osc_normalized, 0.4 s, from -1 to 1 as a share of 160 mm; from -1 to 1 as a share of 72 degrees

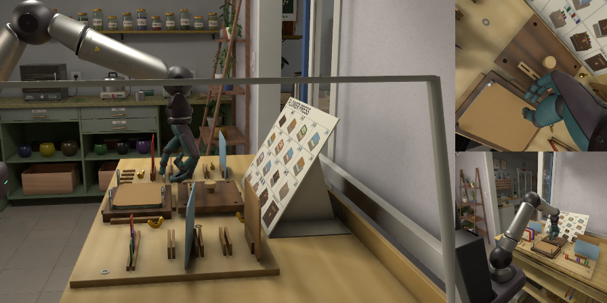R 588 -1 99, -59 -5 -81, 81 2 -59, 16, tips 15 32 124, 24 63 125, 6 63 125, -10 41 61, -22 40 55. Base. Camera 615 -1172 427, 10 97 -23, 99 -11 -1

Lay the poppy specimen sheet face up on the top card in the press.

[0.004, -0.003, 0.056, 0.001, -0.028, -0.002, 0.68, -0.001, -0.001, 0.006, 0.000, 0.000, 0.000, 0.000, 0.000, 0.000, 0.000, -0.003, 0.011, -0.003, -0.001, 0.009, 0.000, 0.000, 0.000]
